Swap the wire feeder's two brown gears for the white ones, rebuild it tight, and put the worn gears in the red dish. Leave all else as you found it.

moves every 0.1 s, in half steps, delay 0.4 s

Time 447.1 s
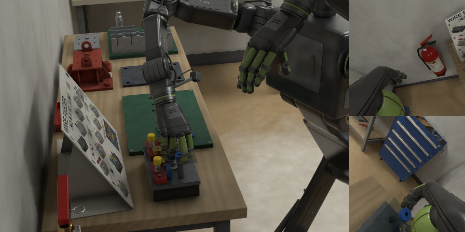C528 R500689561501600499540499408028t509526623i524566625m507571626r490543556l478542551e487616654 L545620520501600501584499554096t515512623i521394624m504394625r487393622l472396602e622605494

R506492577500424500500t503499501r500500505l501500503
R507496586500406500500i499501500l500500503
R508500586502396501500r500500502l500500502
R507502584502394501500r500500502
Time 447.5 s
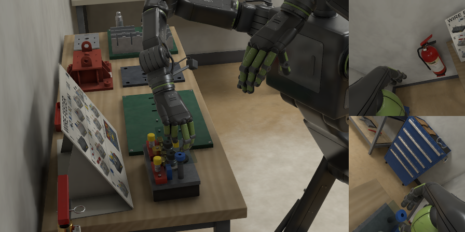C528 R501682566500600499557499418030t512525624i524568625m507570626r490540560l478541554e486619659 L545620520501600501584499554096t515512623i521394624m504394625r487393622l472396602e622605494

R510506578502394501500
R510508576502394501500l500500501e500502480
R509510576502392501500e501496478
R508510573502394501500
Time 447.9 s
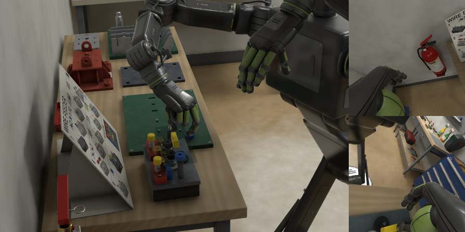C528 R502682584500600498596500473031t514524624i523570626m507570626r490540565l478540558e485625661 L545620520501600501584499554096t515512623i521394624m504394625r487393622l472396602e622605494

R508516573502394501500l501499501e502488490
R506520572501392503500e508456497
R507524570501392503500e512440498
R507530570501394503500e509460510
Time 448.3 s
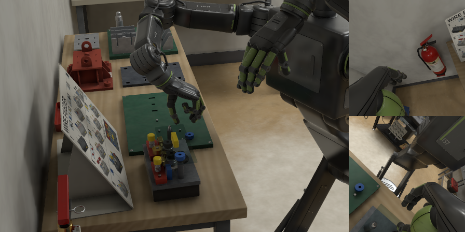C528 R503684600501600497588501548031t514524624i523570626m507570626r490541566l478540559e485626658 L545620520501600501584499554096t515512623i521394624m504394625r487393622l472396602e622605494

R507544569502394501500
R506556566502396501500
R505562554501404503500
R503566538499416502500
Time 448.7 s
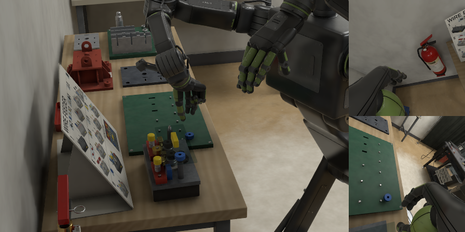C528 R504689615502600498527502596031t514524624i523570626m507570626r490541566l479539560e487617660 L545620520501600501584499554096t515512623i521394624m504394625r487393622l472396602e622605494

R504560521500434500500e496522500
R504546511500456500500e496516494
R503528503499476502500e498516495
R501510503499492502500e499506497
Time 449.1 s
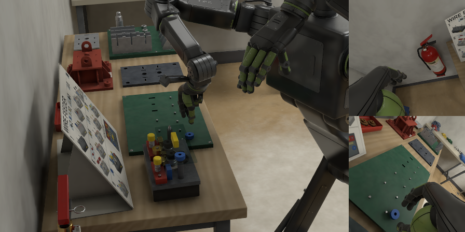C528 R505701627502600499455502590031t514524624i523570626m507570626r490541566l479539560e486622665 L545620520501600501584499554096t515512623i521394624m504394625r487393622l472396602e622605494

Re501500498
hold
hold
R501506503
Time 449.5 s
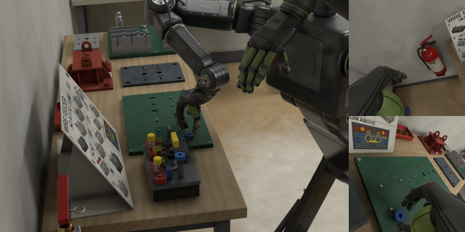C528 R505710629503600499432503573031t514524624i523570626m507570626r490541566l479539560e485625664 L545620520501600501584499554096t515512623i521394624m504394625r487393622l472396602e622605494

R500518504502500501500
R500526504
R501526503
R502518501
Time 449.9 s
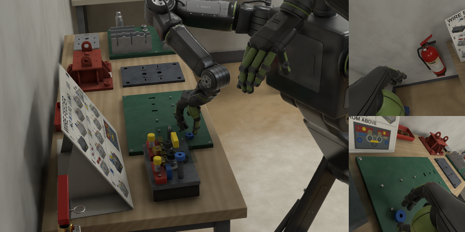C528 R505710629502600499432503573031t514524624i523570626m507570626r490541566l479539560e485625664 L545620520501600501584499554096t515512623i521394624m504394625r487393622l472396602e622605494

R502506501
hold
hold
hold
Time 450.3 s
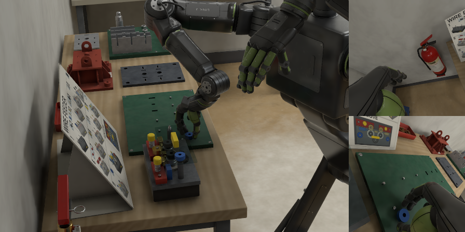C528 R505715629502600500432502573031t514524624i523570626m507570626r490541566l479539560e485629662 L545620520501600501584499554096t515512623i521394624m504394625r487393622l472396602e622605494

hold
hold
R500498500
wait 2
Rt501502500i500498500m500498500
Rt501505500i500494500m500494500
hold
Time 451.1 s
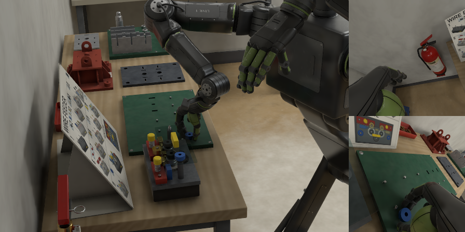C528 R505716629502600500432502573031t514524624i523570626m507570626r490541566l479539560e485629662 L545620520501600501584499554096t515512623i521394624m504394625r487393622l472396602e622605494

Rt500501500i500499500m500499500
Rt501512497i500494498m499494497r500500499l500500499
Rt502523492i499489496m499489495r500500497l500500497
Rt502527490i498486496m499486494l501500497
R502488501i498488496r500500497
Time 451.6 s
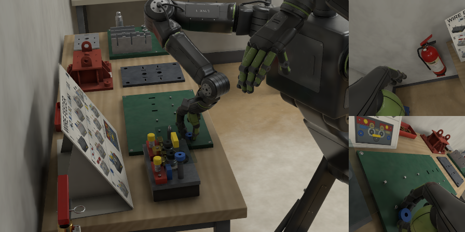C528 R505716629502600500432502573023t515528625i523565626m507566626r490541566l479539560e485629662 L545620520501600501584499554096t515512623i521394624m504394625r487393622l472396602e622605494

R501474503499500502500t502523491r500500497l501501497
R500458500t502521492i499490496m500487495
R497444497t501518494i499492497m500490496r500500497l500500498
R489430491t501515495i499493498m500491497r500500497l500500498
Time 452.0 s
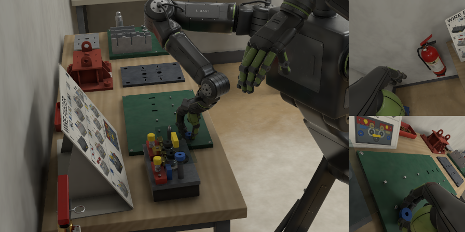C528 R505715629502600500432502573017t515531624i523562625m506565625r490540563l479539557e485629662 L545620520501600501584499554096t515512623i521394624m504394625r487393622l472396602e622605494

R479420484t501514496i499494498m500492497l500500498
R470422474502482501500t500512496i499495498r500501498l500501498
R464434467502454501500t500511497i499495499r499501498
R465450465500428500500t500511497i499496499m499492497l500501499e518462538
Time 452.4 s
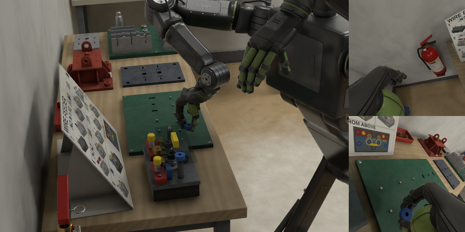C528 R504704628501600499432501573017t515531624i524562625m506565625r491540559l479539554e486621666 L545620520501600501584499554096t515512623i521394624m504394625r487393622l472396602e622605494

R469464467500412500500t501512497i499495499r499501499l500501499
R473472467500404500500
R476478466499400502500
R480482461499398502500t500511497i499496499m500493498r500502499
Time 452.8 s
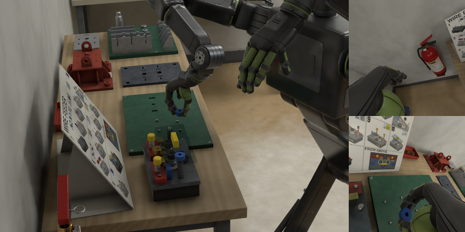C528 R497690621501600500413501549018t515530624i524562625m506565625r490541557l479541552e489612672 L545620520501600501584499554096t515512623i521394624m504394625r487393622l472396602e622605494

R486486457499398502500
R495492452499402502500t500510497e516534559
R506500450499406502500
R513508460500424500500t500509498m500494498
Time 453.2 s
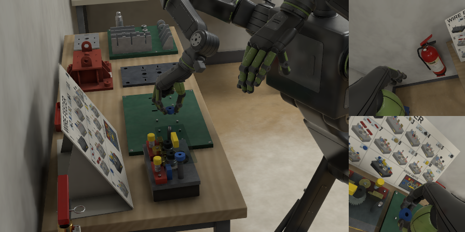C528 R491685613501600501402501479018t515530624i523562625m506565625r490542556l478541551e493613688 L545620520501600501584499554096t515512623i521394624m504394625r487393622l472396602e622605494

R513514475498448499500t500508498i500497499
R509516489498470499500
R505508498498488499500m500495498
Rt500508498
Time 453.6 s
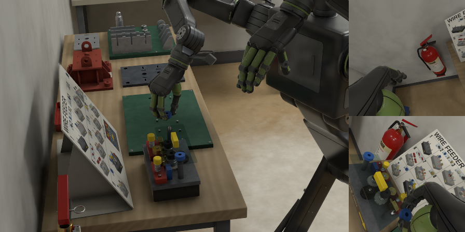C528 R492685603499600502435501424019t515530624i523562625m506565626r490543556l478541551e495618696 L545620520501600501584499554096t515512623i521394624m504394625r487393622l472396602e622605494

hold
hold
hold
hold
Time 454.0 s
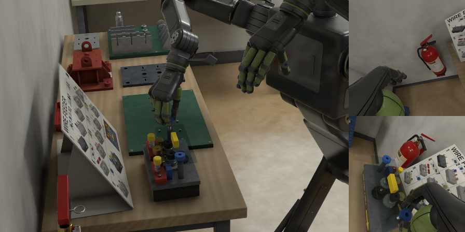C528 R493687602500600501446500416019t515530624i524562625m506565626r490543556l478541551e496620696 L545620520501600501584499554096t515512623i521394624m504394625r487393622l472396602e622605494

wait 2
R504502502
R504506502
R504508502
R502508501
R502506501
R502506501
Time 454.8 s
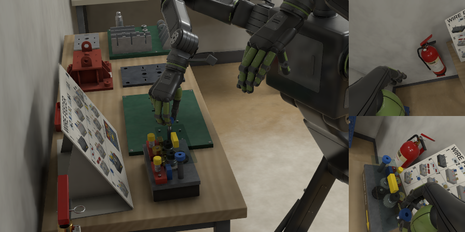C528 R493687602500600500446500416019t515530624i524562625m506565625r490543556l478541551e495620696 L545620520501600501584499554096t515512623i521394624m504394625r487393622l472396602e622605494

hold
hold
R502500501500506500500t500510497i499496499m500494498
R502500501498518499500
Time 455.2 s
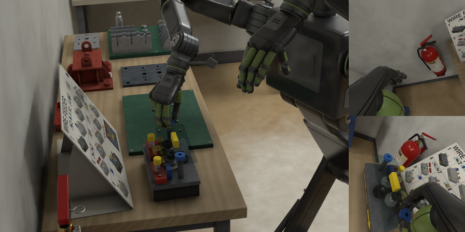C528 R493689602500600500446500416019t515530624i524562625m506565626r490543556l478541551e495621696 L545620520501600501584499554096t515512623i521394624m504394625r487393622l472396602e622605494

R502500501498538499500
R502500501500560500500t501511497m500493497e479486447
R500500500501584498500t502512497i499496499
R500500500501604498500i499495498m500492497
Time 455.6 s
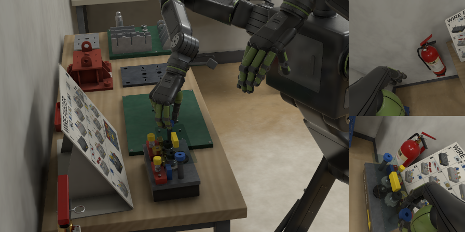C528 R493690602500600500443500418019t515530624i523562625m506565625r490543556l478541551e495621695 L545620520501600501584499554096t515512623i521394624m504394625r487393622l472396602e622605494

R500500500500614500500e473480371
R500500500500616500500t502513496
R500500500500616500500i499495499m499492497
R501498503501614498500t502514496i499494499m499491497e502490400
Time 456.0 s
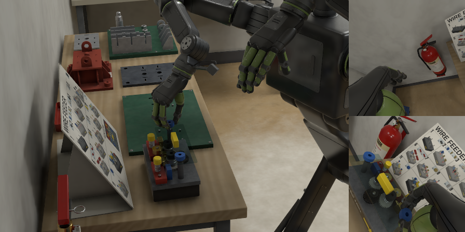C528 R493690601502600500411501455018t514530624i523562625m506565625r490543556l478541551e489618680 L545620520501600501584499554096t515512623i521394624m504394625r487393622l472396602e622605494

R501498503501614498500t502515496
R501500503501616498500t502514496i499493498
R500500504501616498500t501513496i499494498m500491497
R502500505499614497500t501511497m500493497
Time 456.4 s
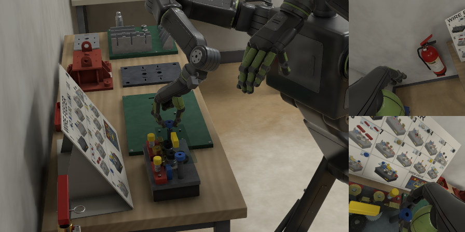C528 R492690601501600499407501538018t515531624i523562625m506565625r490543556l478541551e487616656 L545620520501600501584499554096t515512623i521394624m504394625r487393622l472396602e622605494

R502500505498614499500t501510497i499495498
R502498505498614499500t500509498m500493498e496518505
R503498503498614499500
R503500503498614499500t500512497m500493498
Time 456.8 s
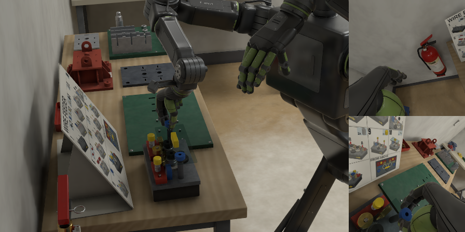C528 R491690602501600499468501595018t515531624i523562625m506565625r490543556l478541551e487620648 L545620520501600501584499554096t515512623i521394624m504394625r487393622l472396602e622605494

R505500504496614498500e494510545
R505498504496616498500t500511497
R506498502498616499500i499496499m500494498
R506498502498614499500t500510497i499497499
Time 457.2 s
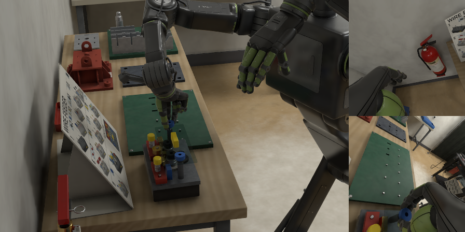C528 R491690602500600499549501587019t515530624i523562625m507565625r490543556l478541551e486624651 L545620520501600501584499554096t515512623i521394624m504394625r487393622l472396602e622605494

R504498502498614499500m499495498
R504498502498616499500m499495498e518496595
R504498500498616499500
R504498500498614499500t501512497i500496499m500494498
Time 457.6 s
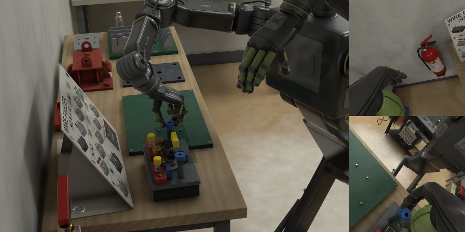C528 R491690603499600499598501520019t515530624i523562625m507564625r490543556l478541551e485625667 L545620520501600501584499554096t515512623i521394624m504394625r487393622l472396602e622605494

R503498499498604499500t501513496m500493497
R503498499498596499500t502514496i499495499m500492497
R503498499498572499500
R503498499498536499500
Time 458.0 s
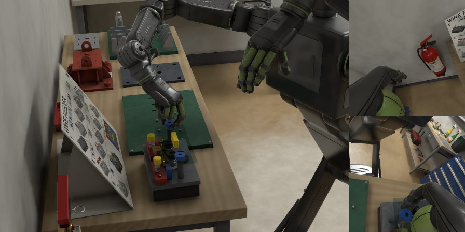C528 R492690603499600500580501440019t515530624i523562624m506564625r490543556l478541551e490624687 L545620520501600501584499554096t515512623i521394624m504394625r487393622l472396602e622605494

Rt502512497
hold
Rt502511497i500496499m500493498
R502498501499496502500t501506499i500498500m500496499
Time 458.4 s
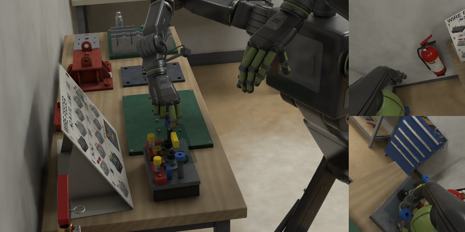C528 R493690602500600499531500405018t514530624i523562625m507565625r490543556l478541551e495622696 L545620520501600501584499554096t515512623i521394624m504394625r487393622l472396602e622605494

R502496501499488502500t500501500i499500500m500501500
R499498502500464500500t500498500i499502500m500502500
R499498502502432501500t499496500i500504500m500504500
R499498502502408501500i500504500m500504500
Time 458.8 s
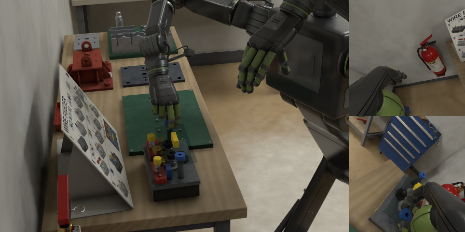C528 R493690602500600499530500405018t515530624i523562625m507565625r490543556l478541551e495622696 L545620520501600501584499554096t515512623i521394624m504394625r487393622l472396602e622605494

R500500500502394501500
R500498500500386500500
R502498501500386500500t500499500i500502500r500498503l500500503
R502498501502384501500i501502500r500499503l500499503
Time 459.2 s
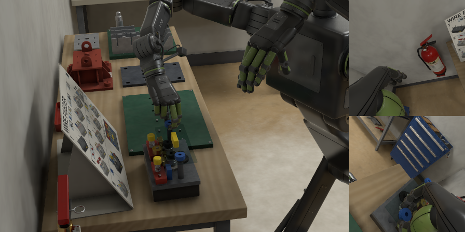C528 R492689602499600499561500421025t515527624i523566625m507568626r490543556l478541551e491625689 L545620520501600501584499554096t515512623i521394624m504394625r487393622l472396602e622605494

R502498501503384503500t501499500r500498506l501498506e489492399
R501498498501384503500r500499503
R500498500501386503500l500500503e502486420
R500500500503384503500t500499500r500500502l500500502
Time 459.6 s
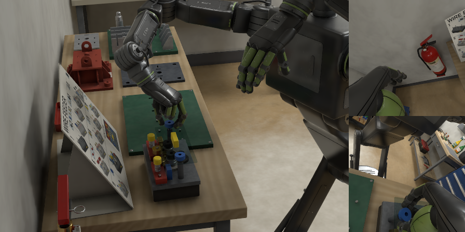C528 R492690602500600498600500491029t514525624i523568625m507570626r490542558l478541553e485627669 L545620520501600501584499554096t515512623i521394624m504394625r487393622l472396602e622605494

R500498500503384503500r500500503l500500502e505496448
R500498500501386503500r500500502
R500498500501386503500r500500502
R500496500501386503500
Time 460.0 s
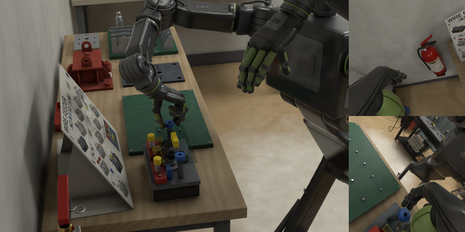C528 R491690602501600497572501570030t515524624i524569625m507570626r490541562l478540557e485624653 L545620520501600501584499554096t515512623i521394624m504394625r487393622l472396602e622605494

R502498501501386503500r500500502
R504498502502386501500r500499501e502474520
R504498502502386501500
R502498501500386500500
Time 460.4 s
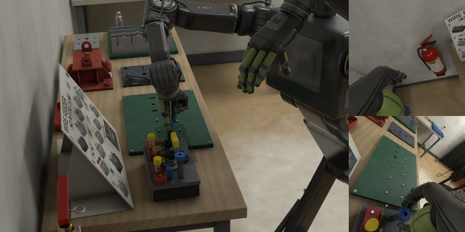C528 R491690602501600498495502600031t515524624i524569625m507570626r490541565l478539559e486622648 L545620520501600501584499554096t515512623i521394624m504394625r487393622l472396602e622605494

R504498502500386500500
R503498503499386502500
R503498503499386502500e510498602
R503498503500386500500
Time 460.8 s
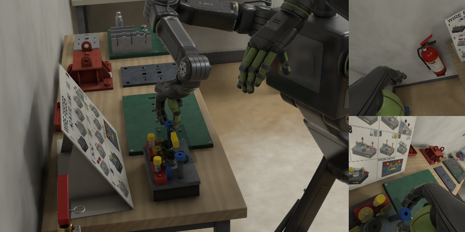C528 R492690601501600500422501562031t515524624i524569625m507570626r490540566l478539559e486618655 L545620520501600501584499554096t515512623i521394624m504394625r487393622l472396602e622605494

R503498503500388500500
R502500505499392502500
R500498504499406502500e534516593
R499498502498416499500
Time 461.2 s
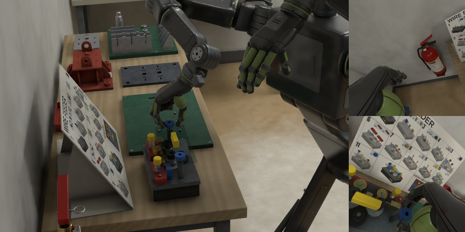C528 R492690601501600501402501482031t515524624i524569625m507570626r490540566l478539559e488618676 L545620520501600501584499554096t515512623i521394624m504394625r487393622l472396602e622605494

R499498502498430499500
R499496502498462499500
R500496500
hold
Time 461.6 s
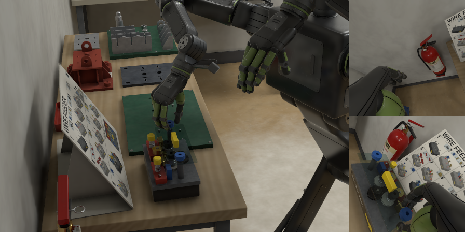C528 R493690602500600501441501420031t515524624i524569625m507570626r490540566l478539559e495621696 L545620520501600501584499554096t515512623i521394624m504394625r487393622l472396602e622605494

hold
R499500502500504500500t500505500i500495500m500494500
R499500502500510500500
R502498501498520499500t500505500i500495500m500495500
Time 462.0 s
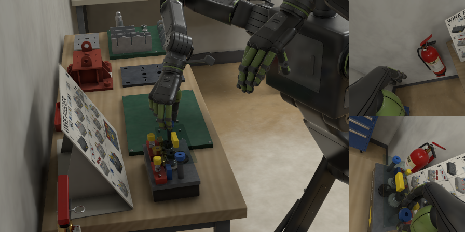C528 R493689602500600500462500407031t515524624i524569625m507570626r490540566l478539559e496622699 L545620520501600501584499554096t515512623i521394624m504394625r487393622l472396602e622605494

R502498501500530500500i500499500m499498499
R502498501500550500500t501512497i499495498m499493497r500501498l501500498e486490472
R503498499500570500500t502519493i499491497m499489495r500500497
R501498498501590498500t502519493r500500497l501500497e465498424
